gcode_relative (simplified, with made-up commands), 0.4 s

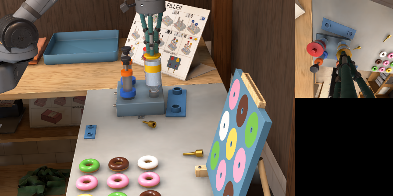R 593 110 222, 0 0 -100, 82 -58 0, 14. Camera 553 -1496 764, 1 91 -41, 100 -3 -4

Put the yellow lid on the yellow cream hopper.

G91 G1 X1.1 Y-0.4 Z-13.2 A0.0 B0.0 C0.0 S0.0
